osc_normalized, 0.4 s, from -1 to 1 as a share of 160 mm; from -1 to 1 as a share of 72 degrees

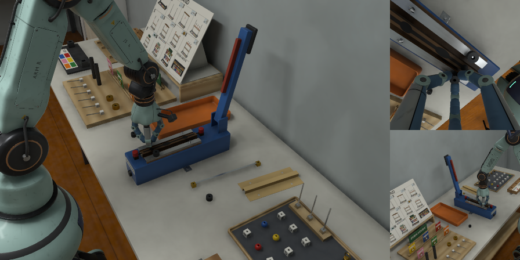R 333 90 105, 1 0 -100, -99 -11 -1, 14, tips 0 -15 146, 13 7 146, -13 8 146. Base. Camera 13 -769 863, 39 68 -62, 87 -49 0

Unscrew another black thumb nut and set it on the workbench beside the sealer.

[0.000, 0.016, 0.087, 0.000, 0.003, -0.027, 0.99, 0.000, 0.000, 0.000, 0.000, 0.000, 0.000, 0.000, 0.000, 0.000, 0.000, 0.000, 0.000]
